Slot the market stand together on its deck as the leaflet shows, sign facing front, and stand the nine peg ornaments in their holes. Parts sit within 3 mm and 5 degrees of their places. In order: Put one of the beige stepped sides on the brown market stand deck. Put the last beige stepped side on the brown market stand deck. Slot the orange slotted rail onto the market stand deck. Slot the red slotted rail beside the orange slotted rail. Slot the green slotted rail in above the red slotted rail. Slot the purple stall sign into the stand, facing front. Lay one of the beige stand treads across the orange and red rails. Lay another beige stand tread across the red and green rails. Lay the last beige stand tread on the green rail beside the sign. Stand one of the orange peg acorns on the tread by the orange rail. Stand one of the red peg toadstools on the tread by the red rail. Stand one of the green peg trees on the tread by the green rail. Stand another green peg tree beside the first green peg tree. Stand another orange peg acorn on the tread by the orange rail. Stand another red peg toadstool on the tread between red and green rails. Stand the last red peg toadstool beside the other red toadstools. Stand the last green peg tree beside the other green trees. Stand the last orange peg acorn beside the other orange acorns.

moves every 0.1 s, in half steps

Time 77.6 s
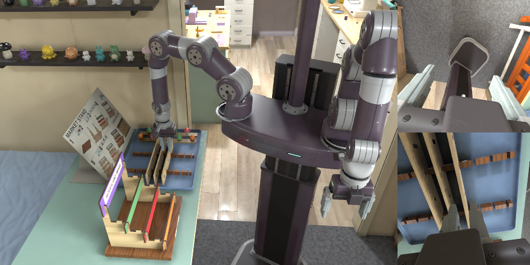C537 R455744546501600499600499491020e464618542 L596691407500600500400500507094e603571433

R503552499502500501500
R503536499
R500522500
R500512500
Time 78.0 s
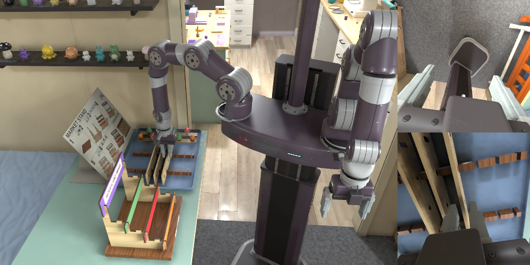C537 R455752546501600499600499491020e462626542 L596691406500600500400500507094e603571433

hold
hold
hold
R503500499500500500480
hold
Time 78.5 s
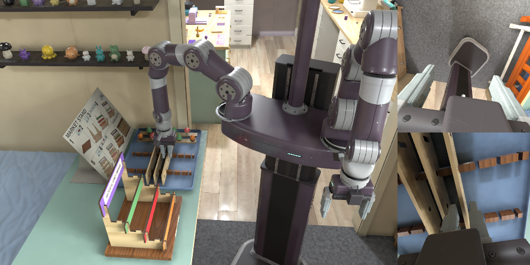C537 R455753546501600500600499491020e462626542 L596691407500600500400500507094e603571433

hold
hold
R502488501
R503464499
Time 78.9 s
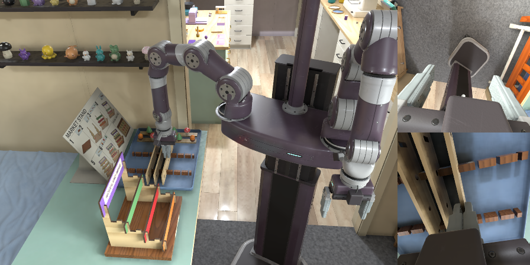C537 R455752546501600499600499491006e462625542 L596691407500600500400500507094e603571433

R512440489
R530428474501498503500e535426472 Le502498501
R549434455e538428462
R564446435499500502500e522440461 Le498496499
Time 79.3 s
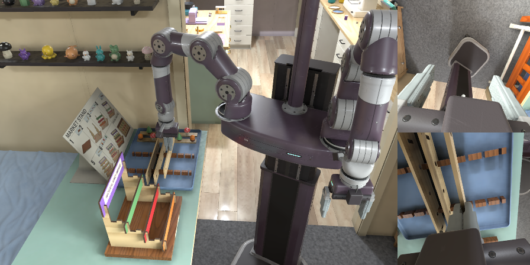C537 R460737541499600501600501492006e468611537 L596691407500600500400500507094e602570432

R560462421499500504500
R545474410501498504500
R530486400500498506500
R511496392497500509500
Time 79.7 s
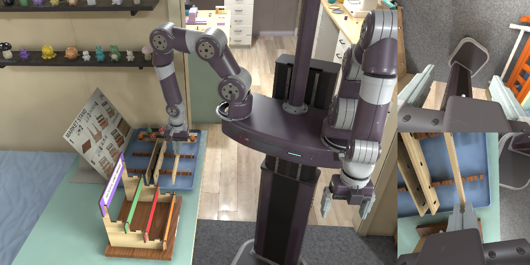C537 R470730523495600502600505493006e468604523 L596691407500600500400500507094e602570432

R501502391495502515500
R500502392497502522500
R502504399499500529500
R504506413499500535500
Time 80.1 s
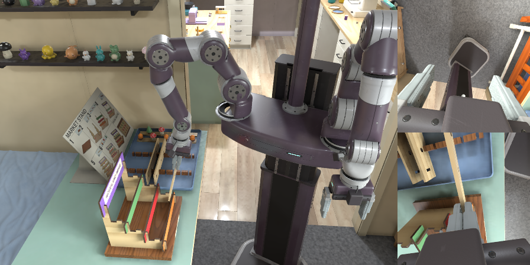C537 R470731503483598503598517492006e468606496 L596691406500600500400500507094e602570432

R506506426500500538500
R505506436502498539500
R506508445502498537500
R505510449502500539500
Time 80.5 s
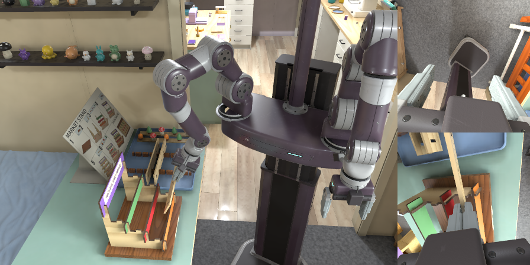C537 R470732486453588504588547493006e479616469 L596691406500600500400500507094e602570432

R506510451502500539500
R507510456502500539500
R507512460504500539500
R505512460504498539500
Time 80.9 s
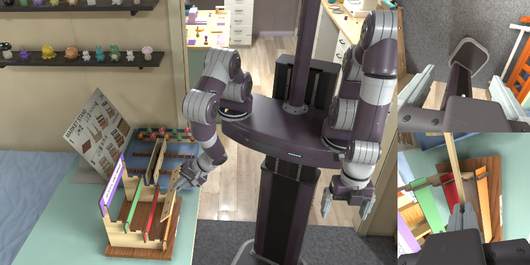C537 R471734476430571506571570494006e502629449 L596691406500600500400500507094e602570432

R505512461502498537500
R503514465502500537500
R503516467502500537500
R503516467502500537500
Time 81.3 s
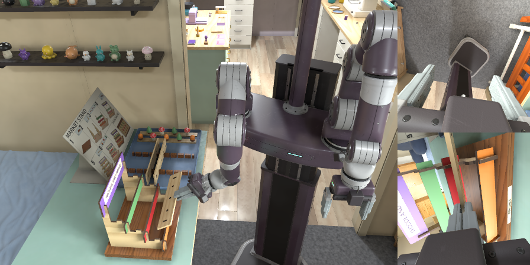C537 R472736469414551507551586496006e521644441 L596691406500600500400500507094e602570432

R502514469502500537500
R501516471502500539500
R501518473502498537500
R501518473502498537500
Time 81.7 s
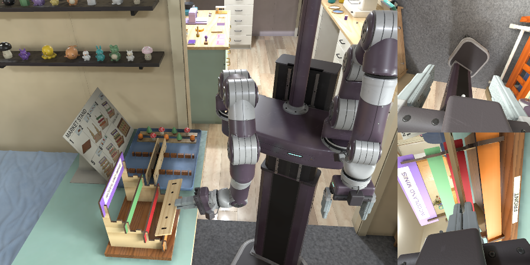C537 R472739461403521508521598498006e529660441 L596691406500600500400500507094e602570432

R494518475503498535500
R483522482504498527500
R476522490501498517500
R473520499499498508500
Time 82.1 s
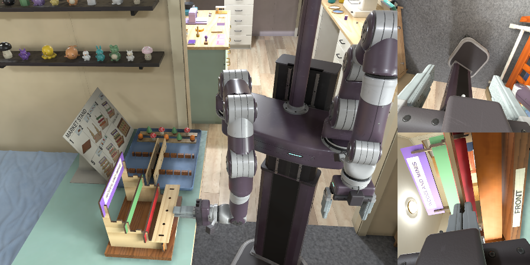C537 R470743457400501509501600501006e528675445 L596692406500600500400500507094e602570432

R478514503
hold
hold
hold
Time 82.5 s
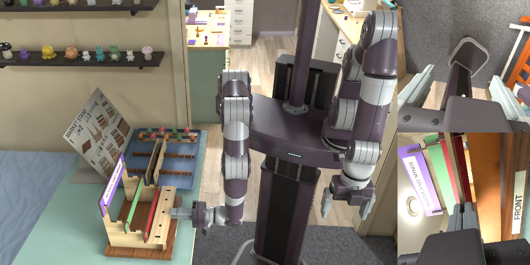C537 R466745457400500508500600501006e525677445 L596691406500600500400500507094e602570432

R499502502
hold
R497504503
hold
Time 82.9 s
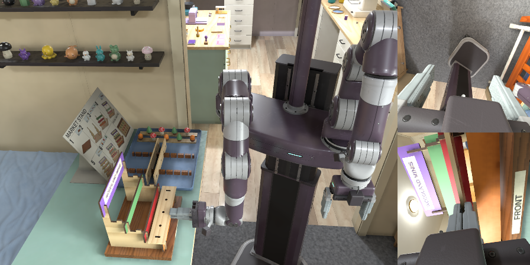C537 R466745457400500508500600501006e524678446 L596692406500600500400500507094e602570432

R499502504
hold
hold
R497508503
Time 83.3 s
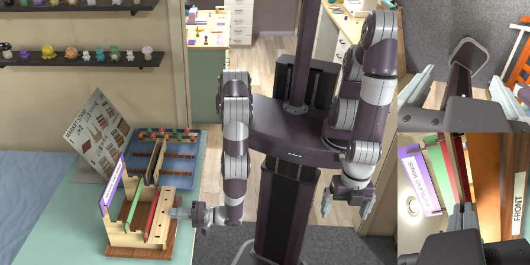C537 R466745457400500508500600501006e524678446 L596692406500600500400500507094e602570432

R494516504
R496516505
R499510502
R499510502
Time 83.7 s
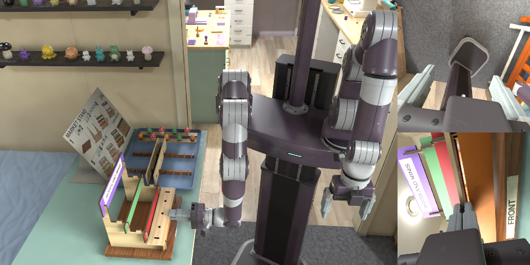C537 R465748458400499508499600501006e523680447 L596691406500600500400500507094e602570432

R500510500
hold
R499504502
hold
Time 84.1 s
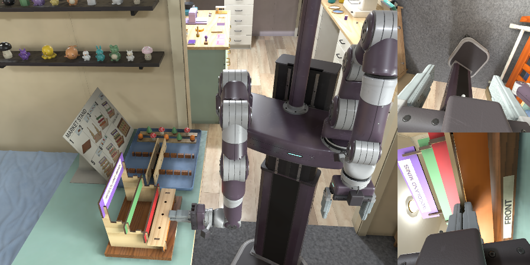C537 R465749457400500508500600501006e523681447 L596692406500600500400500507094e602570432

hold
R499506502
R499510502
R499510502
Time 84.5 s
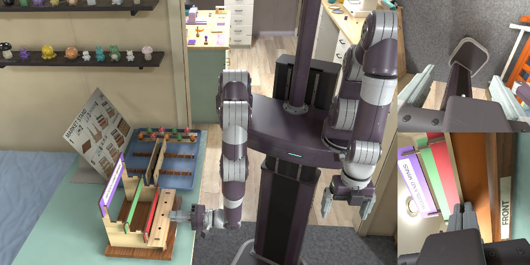C537 R465750458400499508499600501006e523682448 L596692406500600500400500507094e602570432

hold
R499506502499500497500
hold
hold
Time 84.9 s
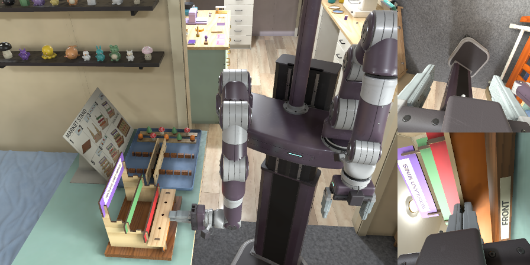C537 R465750458400499508499600501006e523682448 L596692406500600500400500507094e602570432

R499506502499500497514
hold
hold
hold
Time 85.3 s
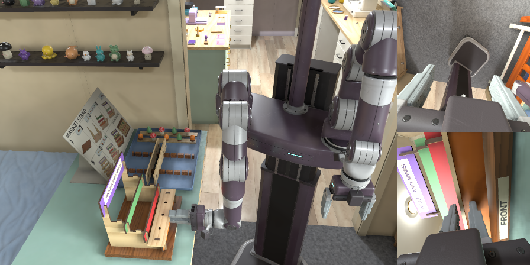C537 R465750458400500508500600500020e523682448 L596692406500600500400500507094e602570432

R510498501
R530494499
R539490503500500494500
R526490515499500478500
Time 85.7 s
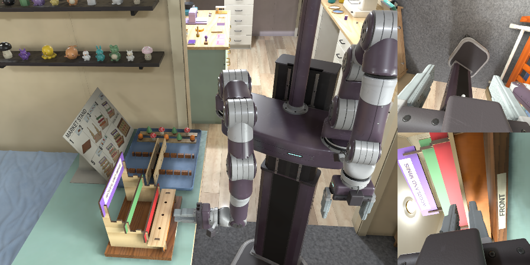C537 R471748458400505507505600500020e529680447 L596692406500600500400500507094e602570432

R510488527497502465500
R502490532496502463500
R501492534496502461500
R501492534498502461500e472424482 Le500498506
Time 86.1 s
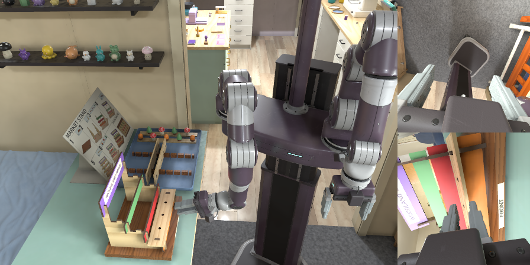C537 R472746464406533507533595498020e528663443 L596692406500600500400500507094e602570432

R501492534498502461500
R500492536496502463500
R502492539496500463500
R502494539498500463500
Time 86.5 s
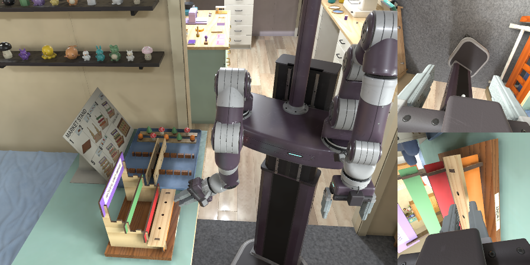C537 R472744471419558506558581496020e517648442 L596692406500600500400500507094e602570432

R499496540498500463500
R499494542498500461500
R498494544496502461500
R497496546496502463500
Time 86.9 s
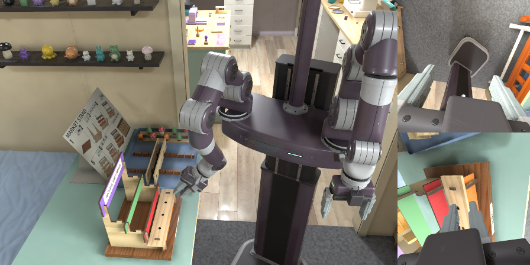C537 R472742480439579505579561493020e496635451 L596692406500600500400500507094e602570432

R497496547498500463500
R495494551498498463500
R492494554496500463500
R490494560496500463500
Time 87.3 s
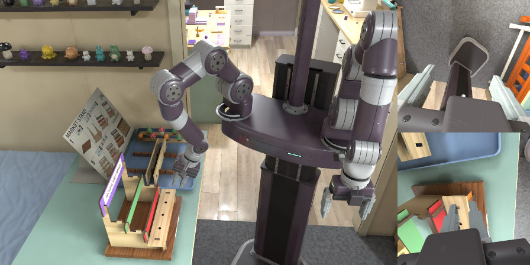C537 R471741491463593503593537492020e473624475 L596691406500600500400500507094e602570432

R487492570498500463500
R481490582498500463500
R474490590499500466500
R469488597500498475500
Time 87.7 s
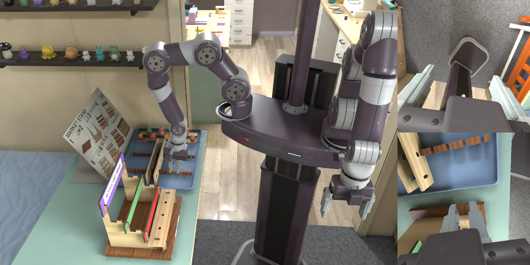C537 R466738508488599500599512492020e463613506 L596691406500600500400500507094e602570432

R464486600502498482500
R458484598504500489500
R453484594503502492506
R448484592503502492500
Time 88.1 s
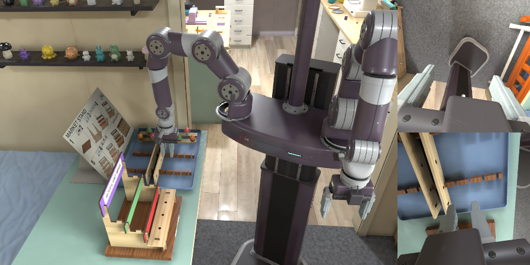C537 R457735530497600500600503493026e465608526 L596691406500600500400500507094e602570432

R446482590500502494511
R447482581499502496500
R454488567499502497503
R471504541
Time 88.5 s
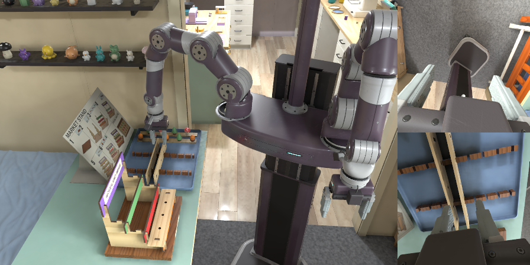C537 R447731546501600498600499492040e467607536 L596691407500600500400500507094e602570432

R485514518
hold
hold
hold
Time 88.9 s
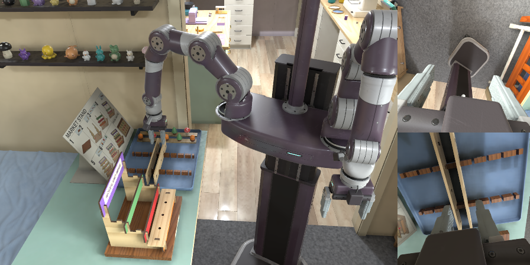C537 R446733547501600499600499492040e466610537 L596691406500600500400500507094e602570432

hold
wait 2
R503500499
R503500497
hold
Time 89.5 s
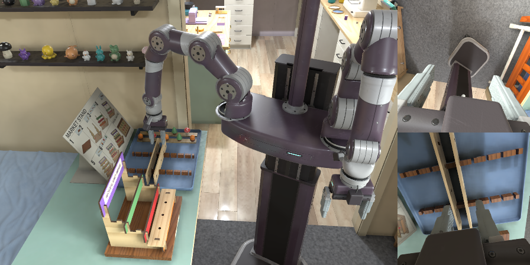C537 R446733547501600499600499491040e466609537 L596691407500600500400500507094e602570432

hold
hold
R502518501500500500490
R502538501500500500480
R503556499
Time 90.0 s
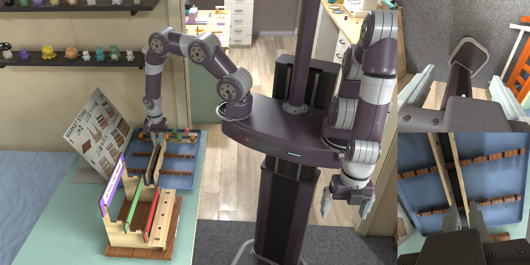C537 R446737547501600499600499492020e465613538 L596691406500600500400500507094e602570432

R501566498
R501564498
R500552500
R503536499
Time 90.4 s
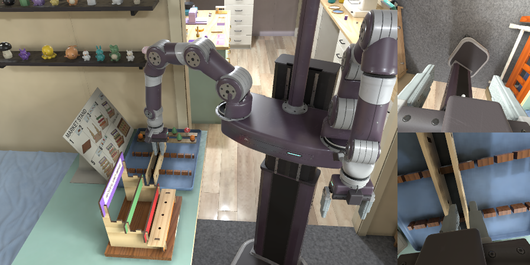C537 R446750547501600499600499492020e462625539 L596691407500600500400500507094e602570432

R503522499
R503512499
hold
hold
hold
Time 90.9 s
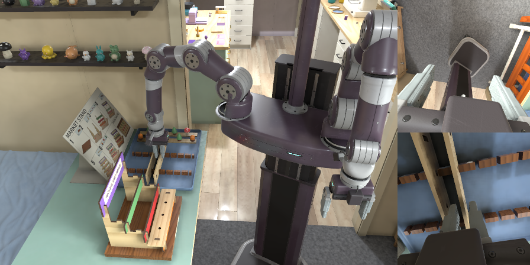C537 R446753546501600499600499492020e461628540 L596691406500600500400500507094e602570432

R502500501500500500480
hold
hold
hold
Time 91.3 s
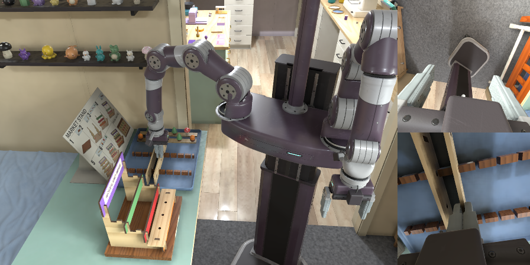C537 R446753547501600499600499492006e461628540 L596691407500600500400500507094e602570432

R503486499
R503462499
R507436492501500503500
R518416479503498505500
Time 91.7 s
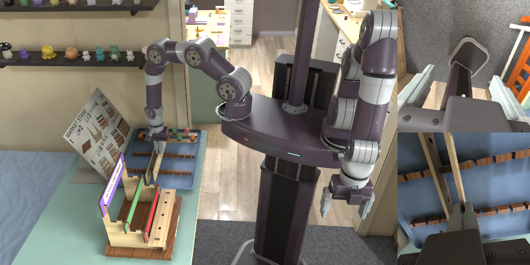C537 R446745546500600500600500492006e463620539 L596691407500600500400500507094e602570432

R527408463503498505500
R536416449504498508500
R539428435504496512500
R534438423505496516500
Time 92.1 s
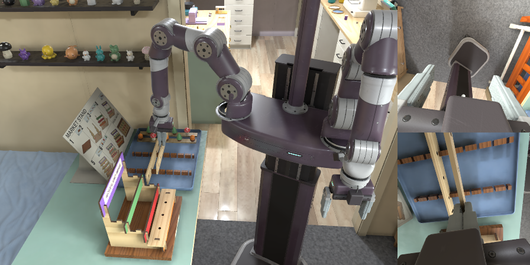C537 R452728538493600503600507493006e470600529 L596691406500600500400500507094e602570432

R524456409501498522500
R514478397497500527500
R506494388495502528500
R501502386493502527500
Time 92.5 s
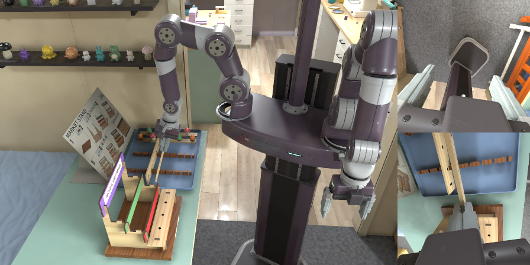C537 R457720518476597505597524494006e474595512 L596691406500600500400500507094e602570432

R496504387493500527500
R499506386497500527500
R500506392499500529500
R501508403499498534500
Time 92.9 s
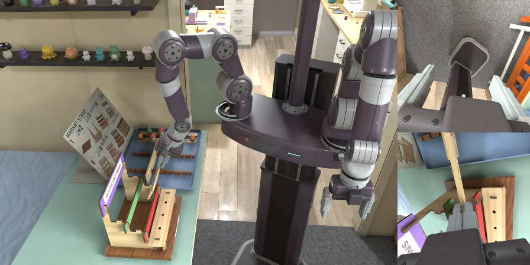C537 R456720491455589504589545492006e477600487 L596691406500600500400500507094e602570432

R503510417500498536500
R505512430502498539500
R505512441504500539500
R504512451504500539500
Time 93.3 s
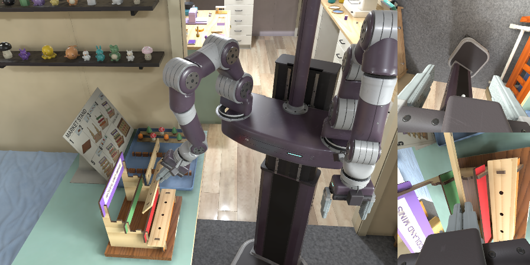C537 R456722476432573506573568494006e487612463 L596691406500600500400500507094e602570432

R504512457502498539500
R505514461502498539500
R505516466504500539500
R504516470504500539500
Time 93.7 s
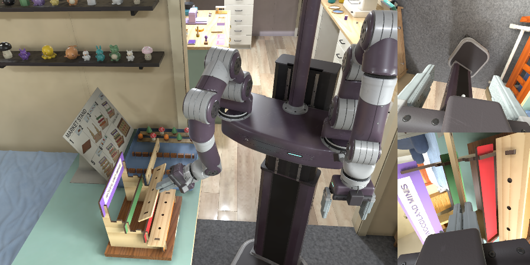C537 R456725467414550508550587496006e501629449 L596691406500600500400500507094e602570432

R503516472502498539500
R502516475502498539500
R501516477504500539500
R501518477504500537500e528586486 Le501498504
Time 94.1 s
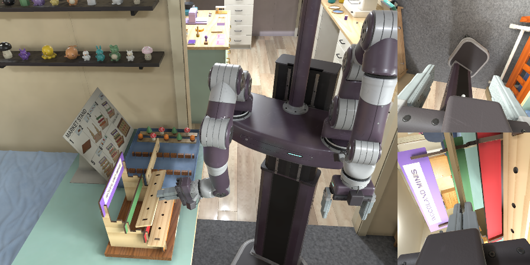C537 R457728461403522508522597499006e510648444 L596691406500600500400500507094e602570432

R496520480501498534500
R486522485501498530500
R477522492502500520500
R474520502501498509500
